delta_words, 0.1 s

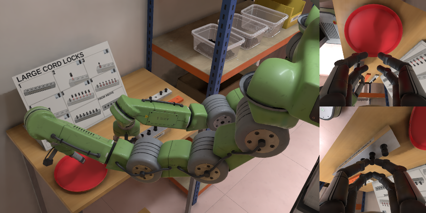R -83 873 870, -3 90 44, -100 1 -7, 7, tips 18 -13 146, 18 10 146, -18 4 146, -18 -6 146. L -238 839 754, 24 89 39, -85 0 52, 21, tips 18 19 146, 18 -19 146, -18 -18 146, -18 19 147. Base. Camera 943, 3 64 77, 100 -4 0

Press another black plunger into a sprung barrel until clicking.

R down 6 close 7t500515492i500477488m500476486r500522487 L open 1t500501500i500500500m500500500r500500500 B500500500
